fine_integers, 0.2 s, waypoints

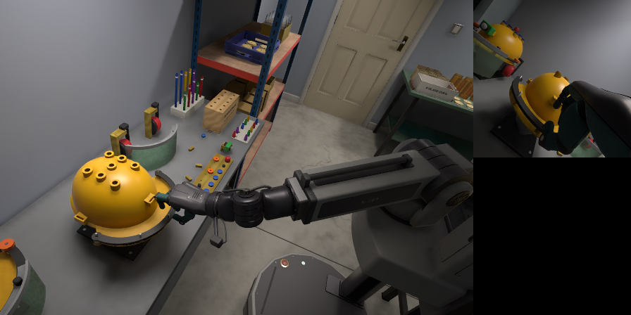R 629 308 195, 50 1 -86, 86 8 50, 12, tips 17 26 104, 17 69 106, 6 36 87, -9 31 78, -18 32 70. Base. Camera 395 671 782, 18 -74 -65, -91 -38 18
62850,30799,19515,18343,20036,5106,1160,1734,2599,10411,1725,6932,10554,623,3586,8672,-876,3099,7794,-1831,3191,7030,0,0,0

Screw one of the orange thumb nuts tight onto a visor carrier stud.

62856,30973,21507,18273,19935,5241,1136,1712,2664,10410,1716,6895,10547,609,3619,8625,-882,3084,7735,-1796,3225,6999,-35,-6,-1
